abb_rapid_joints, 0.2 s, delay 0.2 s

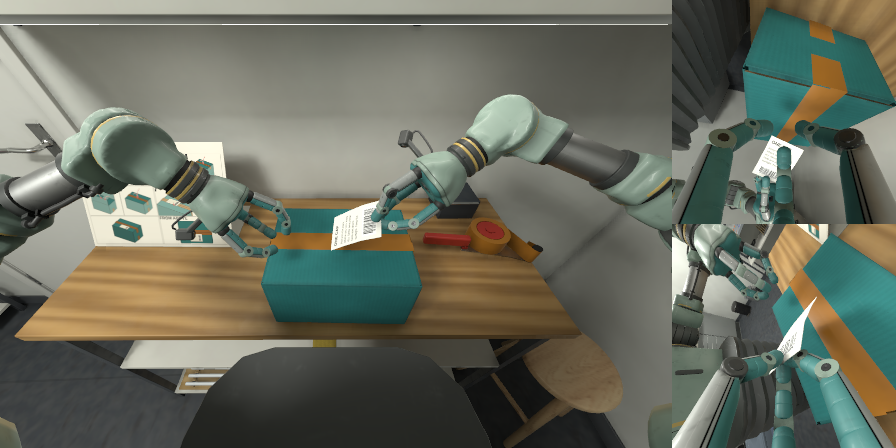R joints 90 50 -79 107 -65 78 -78, 417 -79 1076, -25 78 -58, 17 -55 -82, 0, tips 0 -9 146, 5 3 146, -6 3 145. L joints 81 54 -63 126 -101 85 92, 410 114 1036, 7 -61 -79, 73 58 -37, 30, tips 0 23 147, 20 -11 147, -20 -11 147. Torso joints 332. Base. Head 0 45. Camera 107 0 1370, 71 0 -71, 0 -100 0
T_ROB_R: MoveAbsJ [90.0,49.9,-79.0,107.0,-65.4,77.8,-77.6], vmax, fine, tool0;
T_ROB_R: g_MoveTo 0.0;
T_ROB_R: Set_thumb [0.0,-8.9,145.9];
T_ROB_R: Set_index [5.3,2.9,146.0];
T_ROB_R: Set_middle [-5.9,3.0,145.4];
T_ROB_L: MoveAbsJ [80.6,53.9,-63.0,125.6,-100.8,85.5,91.5], vmax, fine, tool0;
T_ROB_L: g_MoveTo 29.9;
T_ROB_L: Set_thumb [0.0,22.9,146.8];
T_ROB_L: Set_index [19.9,-11.0,146.8];
T_ROB_L: Set_middle [-20.0,-11.5,146.6];
Set_torso [332.3];
Set_base [0.0,0.0,0.0];
Set_head [0.0,44.7];

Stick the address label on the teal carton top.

T_ROB_R: MoveAbsJ [84.7,44.6,-80.7,107.0,-65.4,74.1,-81.6], vmax, fine, tool0;
T_ROB_R: Set_thumb [0.0,1.1,140.2];
T_ROB_R: Set_index [-7.6,-4.7,137.3];
T_ROB_R: Set_middle [6.8,-3.7,137.6];
T_ROB_L: MoveAbsJ [83.2,51.4,-64.9,125.8,-102.3,87.7,86.0], vmax, fine, tool0;
T_ROB_L: g_MoveTo 30.0;
T_ROB_L: Set_thumb [0.0,23.2,146.8];
T_ROB_L: Set_index [20.3,-11.1,146.9];
T_ROB_L: Set_middle [-20.0,-11.0,146.9];
Set_torso [330.4];
Set_base [0.0,0.1,0.0];
Set_head [-0.1,44.7];
